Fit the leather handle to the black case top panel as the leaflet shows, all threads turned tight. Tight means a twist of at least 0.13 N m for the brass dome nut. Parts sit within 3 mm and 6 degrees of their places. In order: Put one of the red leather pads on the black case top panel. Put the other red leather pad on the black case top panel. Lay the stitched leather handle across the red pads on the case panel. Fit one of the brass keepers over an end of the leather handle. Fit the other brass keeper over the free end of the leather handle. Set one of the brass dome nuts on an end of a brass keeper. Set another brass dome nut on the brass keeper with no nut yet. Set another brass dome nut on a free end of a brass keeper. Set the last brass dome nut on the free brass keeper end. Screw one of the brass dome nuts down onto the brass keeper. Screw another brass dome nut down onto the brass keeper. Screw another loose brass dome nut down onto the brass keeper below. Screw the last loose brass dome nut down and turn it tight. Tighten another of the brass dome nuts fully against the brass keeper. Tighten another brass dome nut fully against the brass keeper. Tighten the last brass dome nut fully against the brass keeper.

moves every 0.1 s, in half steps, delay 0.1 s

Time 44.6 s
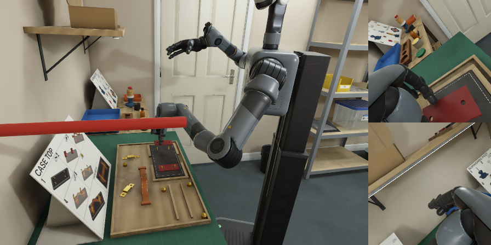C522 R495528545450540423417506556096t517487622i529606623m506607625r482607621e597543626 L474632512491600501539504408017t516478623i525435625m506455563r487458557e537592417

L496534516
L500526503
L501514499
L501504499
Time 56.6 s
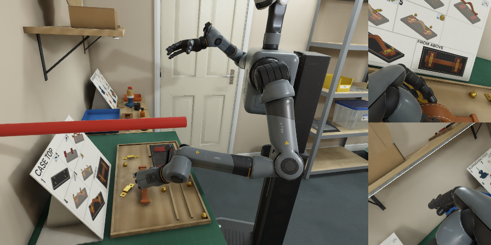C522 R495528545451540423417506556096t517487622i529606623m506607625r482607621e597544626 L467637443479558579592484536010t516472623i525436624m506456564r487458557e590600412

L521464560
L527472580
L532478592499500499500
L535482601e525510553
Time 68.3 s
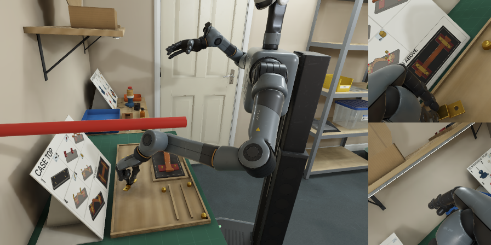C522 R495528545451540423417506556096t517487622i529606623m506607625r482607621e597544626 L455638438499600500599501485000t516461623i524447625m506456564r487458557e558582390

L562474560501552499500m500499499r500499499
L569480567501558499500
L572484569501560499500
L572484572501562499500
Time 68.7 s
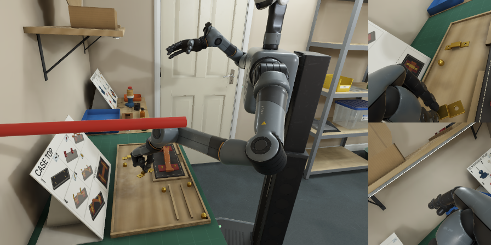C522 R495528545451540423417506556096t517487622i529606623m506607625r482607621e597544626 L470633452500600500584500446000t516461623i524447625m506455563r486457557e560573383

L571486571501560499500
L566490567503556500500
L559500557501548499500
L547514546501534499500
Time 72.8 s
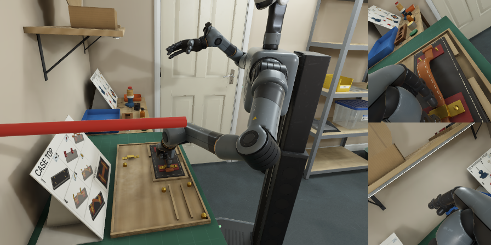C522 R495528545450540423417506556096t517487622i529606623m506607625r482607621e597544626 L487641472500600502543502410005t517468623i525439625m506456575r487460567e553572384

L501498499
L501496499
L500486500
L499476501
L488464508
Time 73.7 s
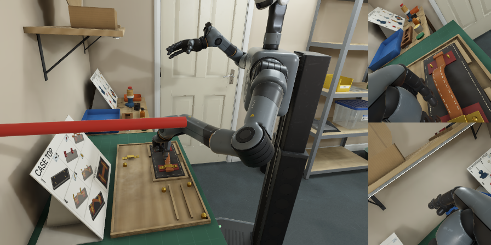C522 R495528545450540423417506556096t517487622i529606623m506607625r482607621e597544626 L479632477500600502545502411005t517469623i525439625m506456575r487460567e544572389

L400494549499490501500
L399496551499490501500
L400498549499492501500
L406508546499492501500
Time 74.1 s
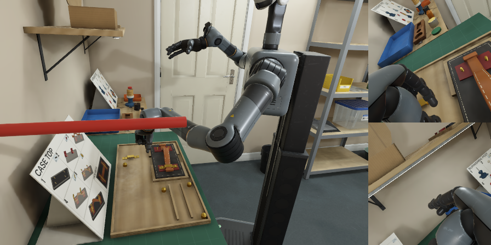C522 R495528545450540423417506556096t517487622i529606623m506607625r482607621e597543626 L457630488501600501551500414005t517469623i525439625m506456575r487460567e528577404

L415524541499492501500
L437540529499494501500
L462548517500496503500
L483544506500496503500
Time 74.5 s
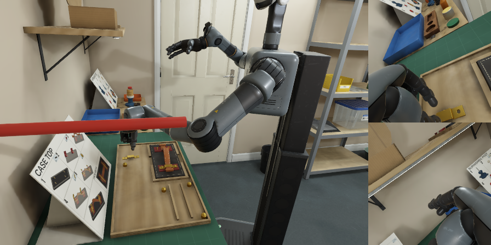C522 R495528546450540423417506556096t517487622i529606623m506607625r482607621e597543626 L441636496501600500555499416005t517469623i525439625m506456575r487460567e520578419

L497534500
L500520497
L500508500
L500502500
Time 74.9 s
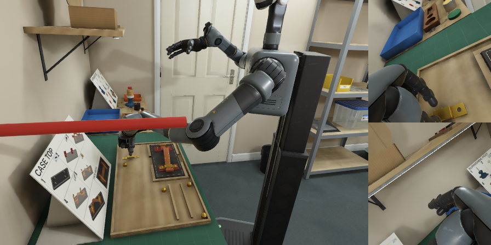C522 R495528545450540423417506556096t517487622i529606623m506607625r482607621e597544626 L439643496500600500556500417005t517469623i525439625m506456575r487460567e520580421

hold
hold
L503500500500498500500
L504502501500494500500
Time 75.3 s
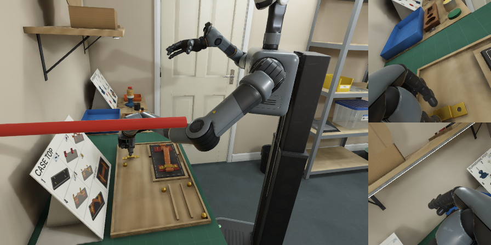C522 R495528545451540423417506556096t517487622i529606623m506607625r482607621e597544626 L440643496500600500557500418005t517469623i525439625m506456575r487460567e521580421

L504506501
L501506501
L500508500
L500508500
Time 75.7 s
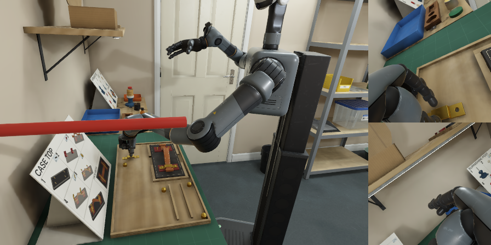C522 R495528545451540423417506556096t517487622i529606623m506607625r482607621e597544626 L440644496500600500558500419005t517469623i525439625m506456575r487460567e521581421

L500506500
L500506500
L500506500
L501504499
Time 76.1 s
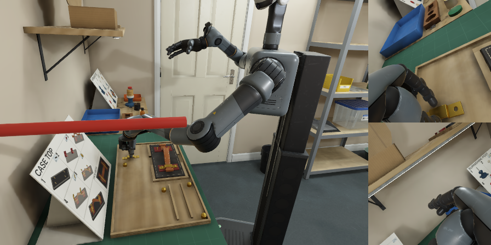C522 R495528545451540423417506556096t517487622i529606624m506607625r482607621e597544626 L440646496500600500558500419005t517469623i525439625m506456575r487460567e521581421

L501504499
L500506500
L500506500
L500506500
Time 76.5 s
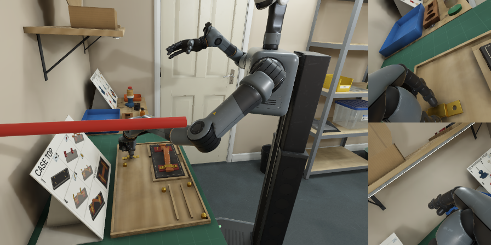C522 R495528545450540423417506556096t517487622i529606623m506607625r482607621e597544626 L440647496500600500558500419005t517469623i525439625m506456575r487460567e521582422

L500508500
L501508499
L500498500t500496499i500504499m500500499r500500499
Lt500493498i499507498m500500497r500500497
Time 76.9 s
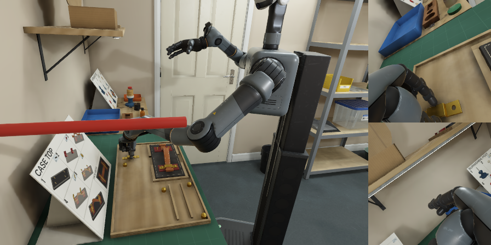C522 R495528545450540423417506556096t517487622i529606623m506607625r482607621e597544626 L440647497500600500558500419006t517469623i525438625m506456575r487460567e521582422

hold
Lt501495499m500500497r500500497
L500502497m500500497r500500497
Lt501497500i500503499m500500497
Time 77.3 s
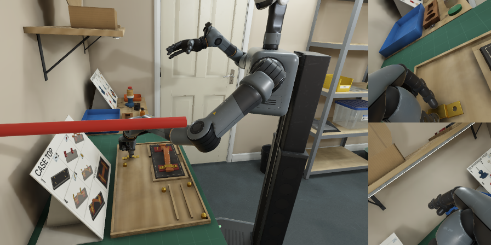C522 R495528545450540423417506556096t517487622i529606623m506607625r482607621e597544626 L440646497500600500558500419000t517463622i524443624m506456571r487460563e521582422

Lt501497499i500504499m500500497r500499497
L500504497t500496499i499505499m500500497
L500504494t500496499i499506498m500500497r500499497
Lm500500497
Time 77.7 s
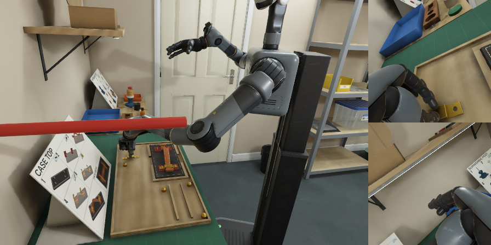C522 R495528545450540423417506556096t517487622i529606623m506607625r482607621e597544626 L440646497500600500558500419000t517462622i524444624m506456567r487459560e521581422

Lm500500497r500499498
L500504497m500499498r500499498
hold
Lm500499499r500499499
hold
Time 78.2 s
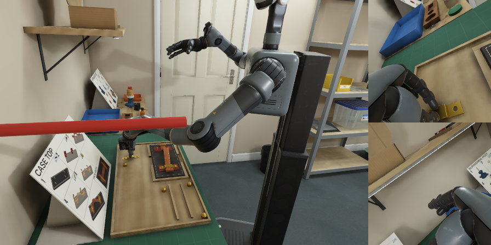C522 R495528545450540423417506556096t517487622i529606623m506607625r482607621e597544626 L440646496500600500558500419000t517462622i524444623m506455563r486457557e521581422

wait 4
L499500499i500504499m500501501
L500502497t500501500i500501500m500501505r500502504
Lt500505501i500496501m500500506r500503507
Lt500506501i501495501m500501508r500501506
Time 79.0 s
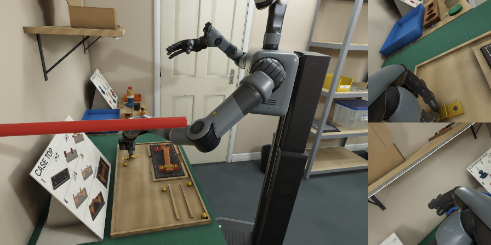C522 R495528545451540423417506556096t517487622i529606623m506607625r482607621e597544626 L440646496500600500558500419000t517463622i524444624m506456568r487459560e521581422

L501500499i501494501m500501507r500500506
L500496500t500503501i501494502r500500504
L500490500
L500486500i500500501
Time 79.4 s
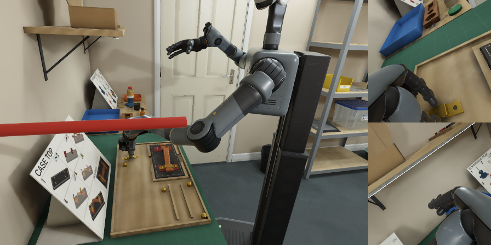C522 R495528545451540423417506556096t517487622i529606623m506607625r482607621e597544626 L440645496500600500558500419005t517468624i525437625m506457574r487460566e521581421

L500488500i500502499
L500488500i500502499
L500490500
hold
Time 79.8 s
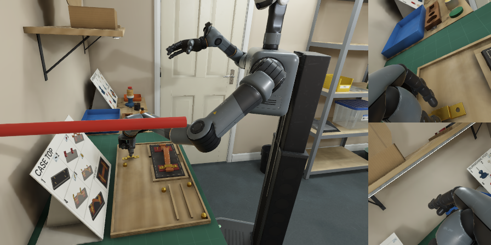C522 R495528545451540423417506556096t517487622i529606623m506607625r482607621e597544626 L440643496500600500558500419004t517469624i525439625m506457575r487460566e521581420

hold
hold
L501490501
L500486503
L501498501
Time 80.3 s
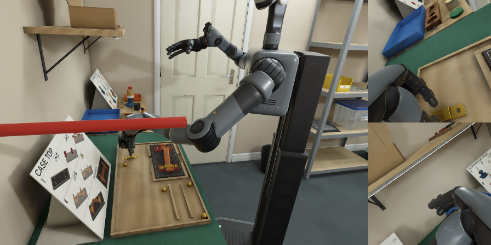C522 R495528545451540423417506556096t517487622i529606623m506607625r482607621e597544626 L440641496500600500558500419004t517469624i525439625m506457575r487460566e521580420

L500512500
hold
L500504500
L501500501501500501500
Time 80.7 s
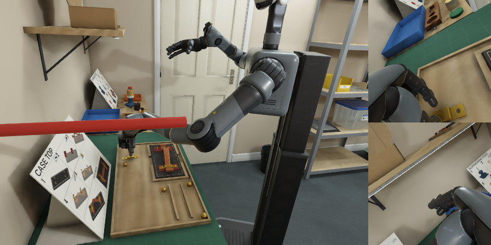C522 R495528545450540423417506556096t517487622i529606623m506607625r482607621e597544626 L440643496500600500558500419004t517469624i525439625m506457575r487460566e521581421

hold
hold
hold
L500502497500496500500
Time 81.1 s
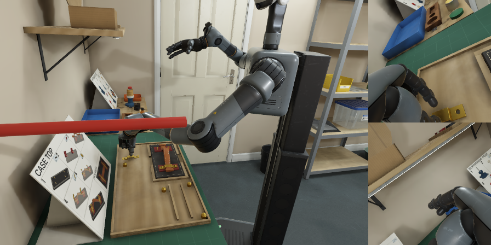C522 R495528545450540423417506556096t517487622i529606623m506607625r482607621e597544626 L440643496500600501558501419004t517469624i525439625m506457575r487460566e521581420

L498504496499494499500
L500506497
L500506500
L500506500
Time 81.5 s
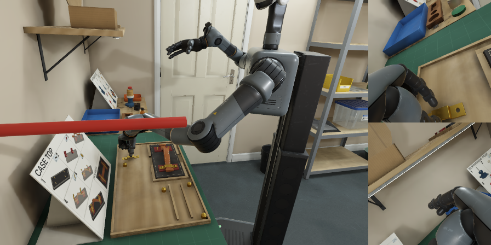C522 R495528545451540423417506556096t517487622i529606624m506607625r482607621e597544626 L440644496500600500560500420004t517469624i525439625m506457575r487460566e522581421

L500506500
L500506500
L501506499
L501506499
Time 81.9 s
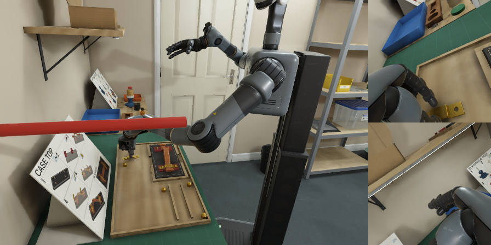C522 R495528545451540423417506556096t517487622i529606623m506607625r482607621e597544626 L440645496500600500560500420004t517469624i525439625m506457575r487460566e522582421

L500506500
L500504500
L500504500
L500506500
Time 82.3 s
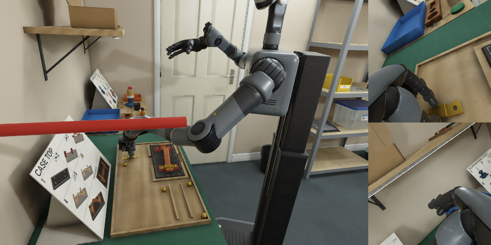C522 R495528545450540423417506556096t517487622i529606623m506607625r482607621e597544626 L440646496500600500560500420004t517469624i525439625m506457575r487460566e522582421

L500506500
L501508499
L500500500
Lt500499500
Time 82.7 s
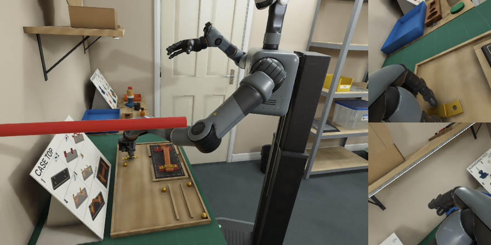C522 R495528545450540423417506556096t517487622i529606623m506607625r482607621e597544626 L440647496500600500560500420005t517469624i525439625m506457575r487460566e522582422

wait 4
Lt500498499i500500501
Lt501495499i500504499
L499502499t501492498i500507498m500500498r500500498
Lm500500497r500500497
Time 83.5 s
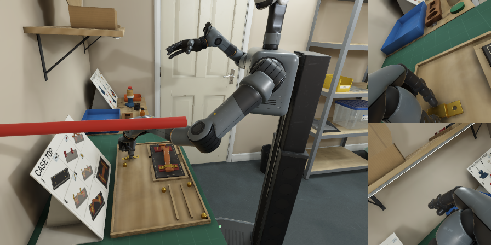C522 R495528545450540423417506556096t517487622i529606623m506607625r482607621e597544626 L440647496500600500560500420002t517467623i525440625m506457574r487460566e522582422

Lm500500497
Lm500500497r500500497
Lt500496499i500504499m500500497r500500497
Lt500496499i499504499m500500497
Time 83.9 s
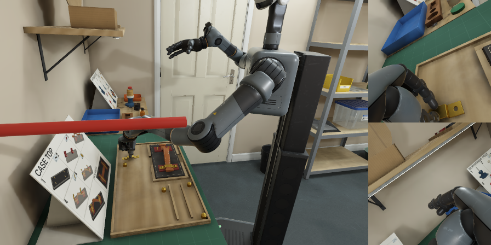C522 R495528545450540423417506556096t517487622i529606623m506607625r482607621e597544626 L440646496500600500560500420000t517462622i524444624m506457570r487460562e522582422

Lt500495498i499505498m500500497r500500497
Lt501494498m500500497
Lm500500497r500499497
Lm500500497
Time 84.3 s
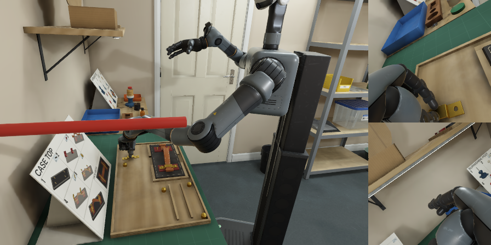C522 R495528545450540423417506556096t517487622i529606624m506607625r482607621e597544626 L440646496500600500560500420000t517462622i524444624m506456566r487459559e522582422

Lm500499498
Lr500499499
hold
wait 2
L500490500
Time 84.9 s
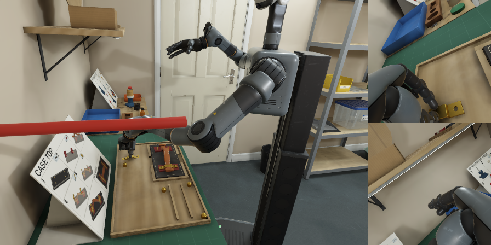C522 R495528545450540423417506556096t517487622i529606623m506607625r482607621e597544626 L440646496500600500560500420000t517462622i524444624m506456564r487458557e522582422

L503478500
L517466508m500499499r500499499
L537462516500504500500
L558462529500508500500
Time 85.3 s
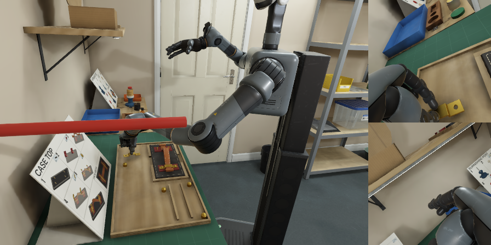C522 R495528545451540423417506556096t517487622i529606623m506607625r482607621e597544626 L444640498500600500559500420000t517461622i524444623m506455563r486457556e523582418

L575468537500510500500
L585472543500510500500
L591476546501510499500
L589482545501510499500
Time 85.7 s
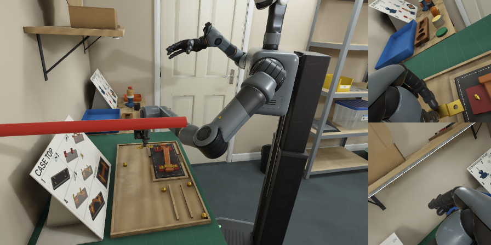C522 R495528545451540423417506556096t517487622i529606623m506607625r482607621e597544626 L462633507500600500553500415000t517461622i524444623m506455563r486457556e528584415

L581488539500510500500
L565500533500508500500
L549514524
L526522513501502499500
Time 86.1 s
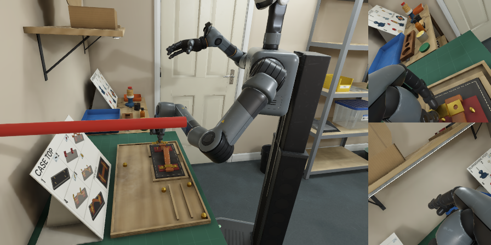C522 R495528545451540423417506556096t517487622i529606623m506607625r482607621e597544626 L476633514499600500549500413000t517461622i524444623m506455563r486457556e532588415

L509524505501502499500
L501516501
hold
hold
